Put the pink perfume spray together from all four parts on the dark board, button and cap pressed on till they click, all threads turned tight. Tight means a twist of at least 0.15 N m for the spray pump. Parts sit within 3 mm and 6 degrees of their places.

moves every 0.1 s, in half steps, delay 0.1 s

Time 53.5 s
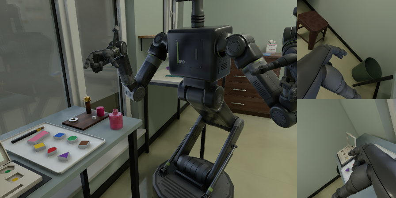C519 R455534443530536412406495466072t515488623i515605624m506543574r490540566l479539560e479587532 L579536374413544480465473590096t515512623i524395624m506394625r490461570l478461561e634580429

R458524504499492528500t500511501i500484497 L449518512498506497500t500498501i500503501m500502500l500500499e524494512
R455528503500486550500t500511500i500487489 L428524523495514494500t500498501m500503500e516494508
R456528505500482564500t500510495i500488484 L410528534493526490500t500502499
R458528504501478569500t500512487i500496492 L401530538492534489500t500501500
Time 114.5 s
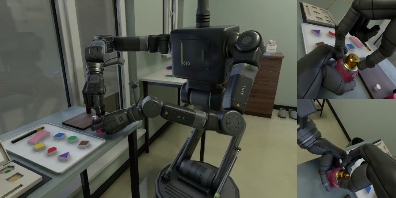C519 R455573425502600500512499401030t513521625i523565625m506565626r490540566l479539559e442517526 L451588428429546553561501580037t515481624i524431625m506428625r489457556l478458551e576588426

R502502503t501497499 L506496498501500502500t500502500i500498500m500498500
R502502503 L508496497t500502500i500497500m499498500
R500502504499500503500 L510496496503500501500t500503500i500495500m500496500
R500502504 Lt500503500
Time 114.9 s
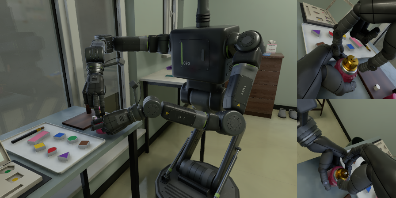C519 R455574426501600500512500401042t515518624i523575625m506575626r490540566l479539559e442517527 L451587428429545554561501580042t515484624i524429625m506425626r489457556l478458551e577589426

R502502503 Lt500501500i500498500m500498500
R502502503501500502500 L503498501t500499500i500496500r500502503l500501501
Lr500502506l501502505
Lr500501505l500502504
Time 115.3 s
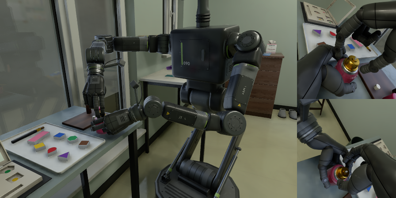C519 R455575426500600500512500401042t515518624i523575625m506575626r490540566l479539559e442517527 L452587428429545554561500580048t515486624i524425625m506422626r489458556l478458551e577589425

Lm500499500r500500503l501502504
Lr500500502l501501505
Ll501500504
Lr500500502
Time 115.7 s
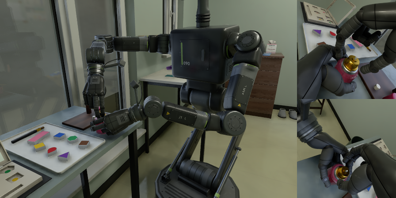C519 R454575427499600500512500401042t515518624i523575625m506575626r490540566l479539559e442517527 L452587428429545554561500580049t515485624i524422625m506422626r490459562l478461556e577589425

Lt500496500i500504500m500505500r500501504
L502498503t500490500i500510500m500510500l500500501
L502500503t500490499i500505499m500505498r500500502
Lt502469492i499513497m500514495r500499498l500500498
